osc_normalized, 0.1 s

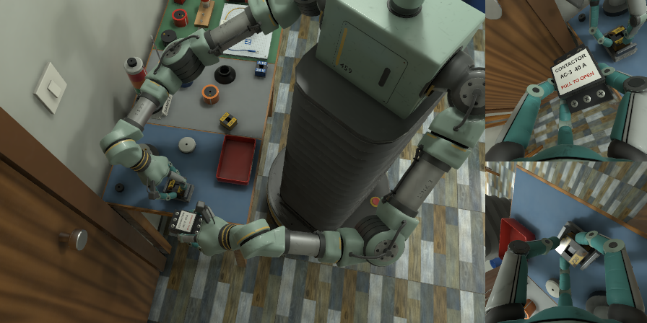R 549 -238 51, -25 43 -87, 42 -76 -50, 33, tips 0 -20 143, 25 11 145, -25 11 145. L 634 -92 131, 39 -69 -61, -87 -49 0, 32, tips 0 57 146, 4 -6 146, -5 -6 146. Base. Camera 687 216 1146, -27 -31 -91, -70 71 -3

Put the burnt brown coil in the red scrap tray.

[-0.001, -0.002, 0.009, 0.000, 0.000, 0.000, 0.75, 0.000, 0.000, 0.000, 0.000, 0.000, 0.000, 0.000, 0.000, 0.000, 0.000, 0.000, 0.000, 0.000, 0.000, 0.000, 0.35, 0.000, 0.000, 0.000, 0.000, 0.000, 0.000, 0.000, 0.000, 0.000, 0.000, 0.000, 0.000]
